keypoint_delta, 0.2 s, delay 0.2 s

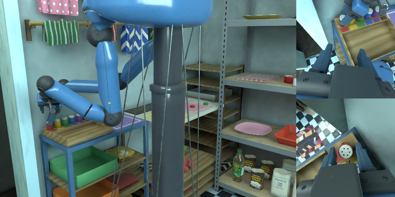R -568 512 1524, -39 91 -16, -39 -1 92, 46. L -494 387 1351, -21 71 68, 95 0 30, 60. Base. Camera 1323, 0 24 97, 100 1 0

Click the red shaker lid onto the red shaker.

R540461522498502495500501521 L500500500 B500500500
